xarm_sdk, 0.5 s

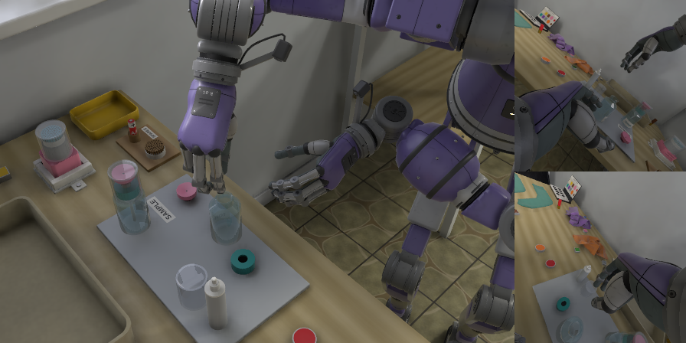R 480 -371 203, -1 1 -100, 99 17 -1, 20, tips 14 29 124, 25 63 126, 6 65 125, -10 40 65. L 323 -344 88, 33 -89 -31, -94 -35 0, 68, tips 15 -5 125, 21 -88 125, 4 -89 125, -12 -89 122. Base. Camera 959 -62 769, -63 -32 -70, -45 89 0
right.set_servo_cartesian([480.2, -370.9, 203.2, -179.6, -0.4, 99.6])
right.set_gripper_position(181)
right.move_thumb(14.3, 28.6, 124.3)
right.move_index(24.6, 63.4, 126.4)
right.move_middle(6.1, 64.7, 125.3)
right.move_ring(-9.8, 40.2, 65.2)
left.set_servo_cartesian([322.6, -343.6, 87.9, -179.2, -71.8, -70.5])
left.set_gripper_position(600)
left.move_thumb(14.6, -5.5, 124.6)
left.move_index(21.0, -88.1, 125.4)
left.move_middle(3.9, -88.5, 125.4)
left.move_ring(-12.4, -89.0, 121.6)
base.move(0.0, 0.0, 0.0)

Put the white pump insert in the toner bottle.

right.set_servo_cartesian([572.6, -326.1, 162.9, -180.3, 0.1, 119.8])
right.set_gripper_position(248)
right.move_thumb(15.3, 25.6, 124.3)
right.move_index(23.8, 68.5, 125.7)
right.move_middle(6.0, 68.2, 124.8)
right.move_ring(-9.9, 40.3, 65.7)
left.set_servo_cartesian([319.6, -338.4, 89.2, -179.2, -71.9, -70.5])
left.set_gripper_position(601)
left.move_thumb(14.7, -5.2, 124.9)
left.move_index(20.9, -88.2, 125.3)
left.move_middle(3.1, -88.3, 125.3)
left.move_ring(-12.4, -88.7, 121.6)
